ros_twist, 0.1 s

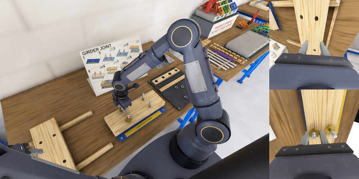R 425 -32 82, 0 0 -100, -100 -2 0, 37. L 430 408 98, 12 -42 -90, 5 91 -42, 42. Base. Camera 43 192 760, 51 -41 -76, -59 -80 3

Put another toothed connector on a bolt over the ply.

right_twist: {linear: {x: 0.003, y: 0.000, z: -0.051}, angular: {x: 0.00, y: 0.00, z: 0.00}}
right_gripper: {position: 0.000}
left_twist: {linear: {x: 0.000, y: 0.000, z: 0.000}, angular: {x: 0.00, y: 0.00, z: 0.00}}
left_gripper: {position: 0.042}
cmd_vel: {linear: {x: 0.000, y: 0.000}, angular: {z: 0.00}}
